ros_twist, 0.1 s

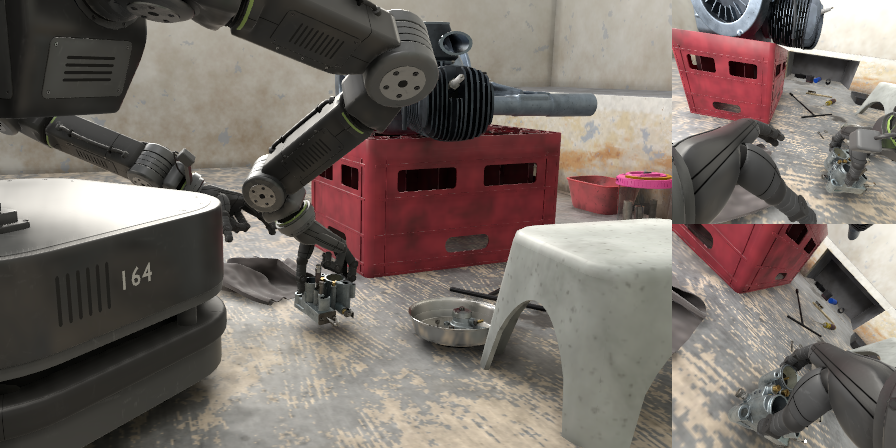R 439 -194 68, 0 0 -100, 82 -58 0, 65, tips 13 1 105, 21 78 105, 5 79 105, -9 35 47, -18 35 43. L 444 -45 136, -15 -73 -67, -98 21 -1, 81, tips 13 11 103, 20 -89 104, 5 -90 105, -8 -34 55, -18 -33 50. Camera -521 -758 409, 85 48 -21, 49 -87 0

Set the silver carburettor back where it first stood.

right_twist: {linear: {x: 0.031, y: -0.082, z: 0.000}, angular: {x: 0.05, y: 0.01, z: -0.47}}
right_gripper: {position: 0.050}
right_thumb: {thumb_x: 0.000, thumb_y: 0.000, thumb_z: 0.000}
right_index: {index_x: 0.000, index_y: 0.000, index_z: 0.000}
right_middle: {middle_x: 0.000, middle_y: 0.000, middle_z: 0.000}
right_ring: {ring_x: 0.000, ring_y: 0.000, ring_z: 0.000}
right_little: {little_x: 0.000, little_y: 0.000, little_z: 0.000}
left_twist: {linear: {x: 0.000, y: 0.000, z: 0.000}, angular: {x: 0.00, y: 0.00, z: 0.00}}
left_gripper: {position: 0.081}
left_thumb: {thumb_x: 0.000, thumb_y: 0.000, thumb_z: 0.000}
left_index: {index_x: 0.000, index_y: 0.000, index_z: 0.000}
left_middle: {middle_x: 0.000, middle_y: 0.000, middle_z: 0.000}
left_ring: {ring_x: 0.000, ring_y: 0.000, ring_z: 0.000}
left_little: {little_x: 0.000, little_y: 0.000, little_z: 0.000}
